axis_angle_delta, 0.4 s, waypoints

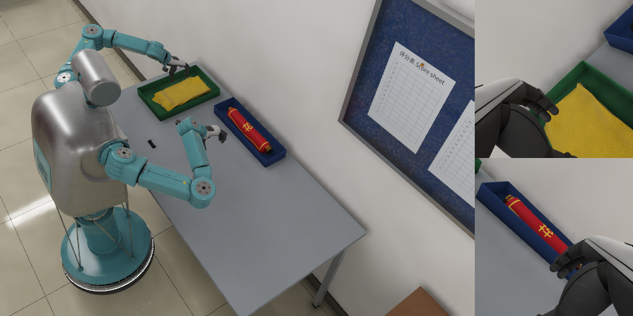R 525 -188 892, 10 0 -99, 99 0 10, 69, tips 15 5 124, 21 89 126, 4 89 126. L 622 263 893, 1 0 -100, -100 -2 -1, 62, tips 15 -9 125, 22 -86 126, 4 -86 126. Base. Camera -172 -1247 2324, 40 50 -77, 82 -57 5

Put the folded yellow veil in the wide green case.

right position: 0.0 0.0 0.0; rotation: -0.86 -0.38 -0.34 0.1; gripper: 6.9; thumb: 0.0 0.0 0.0; index: 0.0 0.0 0.0; middle: 0.0 0.0 0.0
left position: -8.7 -0.1 3.4; rotation: -0.08 0.99 -0.06 0.5; gripper: 7.0; thumb: 0.1 0.5 0.0; index: 0.0 -0.3 0.0; middle: 0.0 -0.4 0.0
base: 0.0 0.0 0.0
